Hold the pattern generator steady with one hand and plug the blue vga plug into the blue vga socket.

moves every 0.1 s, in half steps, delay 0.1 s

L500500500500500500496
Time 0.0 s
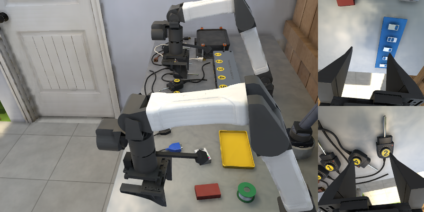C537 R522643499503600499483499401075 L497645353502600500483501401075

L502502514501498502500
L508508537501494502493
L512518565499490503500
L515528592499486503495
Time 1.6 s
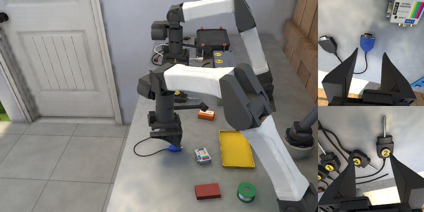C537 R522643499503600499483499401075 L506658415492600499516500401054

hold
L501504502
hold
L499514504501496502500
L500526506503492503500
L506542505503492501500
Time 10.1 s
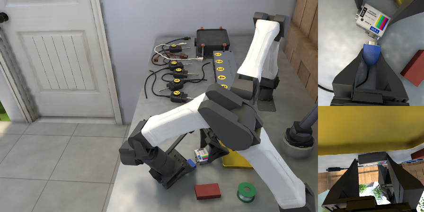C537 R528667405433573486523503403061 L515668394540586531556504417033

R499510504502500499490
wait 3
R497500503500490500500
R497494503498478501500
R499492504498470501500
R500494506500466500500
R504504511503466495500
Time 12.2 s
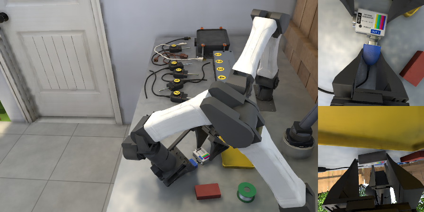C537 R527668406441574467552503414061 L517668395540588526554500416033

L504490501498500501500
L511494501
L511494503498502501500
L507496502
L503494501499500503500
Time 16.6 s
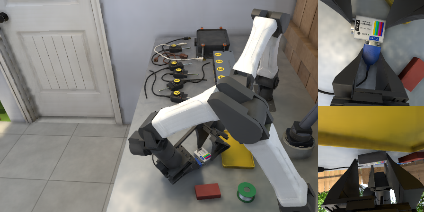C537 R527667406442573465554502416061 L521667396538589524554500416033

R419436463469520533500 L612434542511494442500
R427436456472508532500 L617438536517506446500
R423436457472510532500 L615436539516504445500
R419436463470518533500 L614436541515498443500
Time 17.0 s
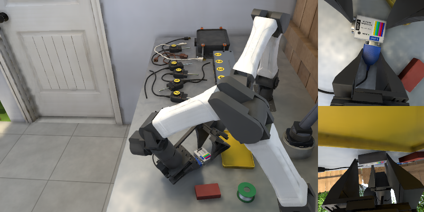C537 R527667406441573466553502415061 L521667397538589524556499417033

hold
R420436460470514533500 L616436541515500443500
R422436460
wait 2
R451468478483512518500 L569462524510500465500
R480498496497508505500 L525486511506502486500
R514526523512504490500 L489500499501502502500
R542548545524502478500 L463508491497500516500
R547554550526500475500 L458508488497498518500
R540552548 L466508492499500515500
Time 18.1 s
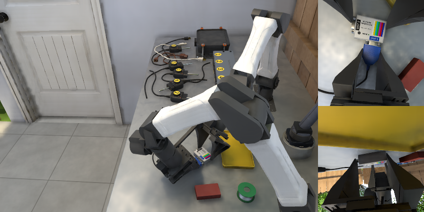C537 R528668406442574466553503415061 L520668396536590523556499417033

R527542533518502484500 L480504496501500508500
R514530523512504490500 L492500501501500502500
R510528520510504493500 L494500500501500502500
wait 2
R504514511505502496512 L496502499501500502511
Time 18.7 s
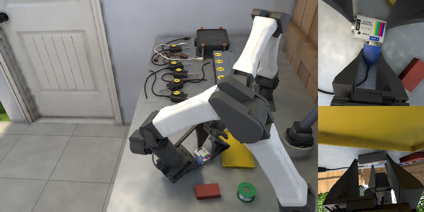C537 R528668406442575467552503415061 L520668396536590524556499417033

R501498502502502499500 L495498497
R506474498498502501500 L491476492
R510446499497500503500 L486450490501500502503
R515420501 L479430488
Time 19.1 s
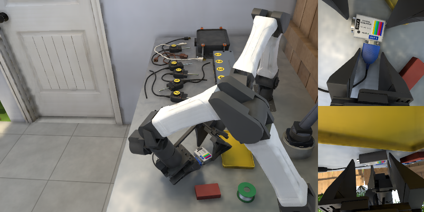C537 R529665407443575468552503415073 L519664395537590523556498417047

R517410501 L474426485502500506506
R515420501 L476442485501500504500
R511440503 L483462486500500500500
R507464502 L491478490
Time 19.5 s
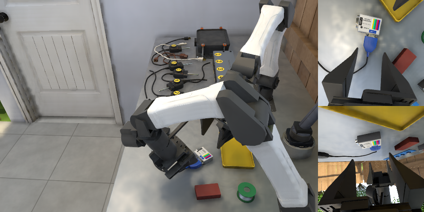C537 R532652408442574466553502415073 L516654393536590524556499417053

hold
L497500497497502499500
hold
hold
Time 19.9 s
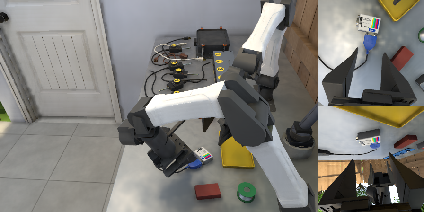C537 R533652408442574466553503415073 L515653393537590524556499417053

hold
hold
hold
hold
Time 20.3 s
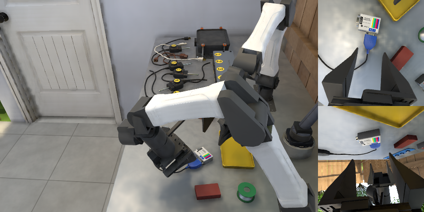C537 R533652408442574466553503415073 L515653393537590524556499417053

hold
hold
hold
hold
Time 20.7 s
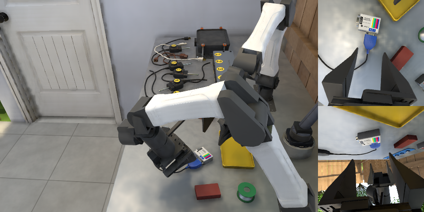C537 R533652408442574466553503415073 L515653393537590524556499417053

done
